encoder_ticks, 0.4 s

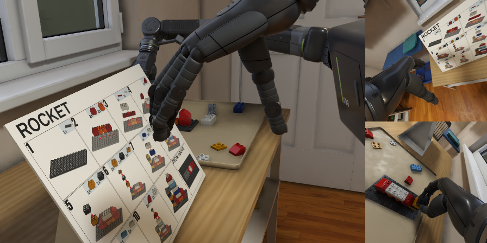R joints 112 44 -102 41 135 -85 -82, 636 -366 102, 0 1 -100, 22 97 1, 25, tips 15 26 124, 23 66 125, 6 66 125, -10 42 56, -22 42 51. L joints 123 90 -64 115 93 -97 26, 399 422 279, 0 0 -100, -100 0 0, 96, tips 15 12 123, 21 -106 124, 4 -106 125, -13 -107 122, -28 -104 102. Torso joints 138. Base. Camera 400 788 406, 10 -94 -32, -99 -10 -3
3318,2549,893,2520,3587,1086,1116,25,15,26,124,23,66,125,6,66,125,-10,42,56,-22,42,51,3443,3067,1317,3361,3108,943,2344,96,15,12,123,21,-106,124,4,-106,125,-13,-107,122,-28,-104,102,138,0,0,2048

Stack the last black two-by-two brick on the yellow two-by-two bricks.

3314,2553,894,2528,3583,1096,1115,11,19,59,112,21,50,120,5,50,119,-10,42,56,-21,41,52,3443,3067,1317,3361,3108,943,2344,96,15,12,123,21,-106,124,4,-106,125,-13,-107,122,-28,-104,102,138,0,0,2048
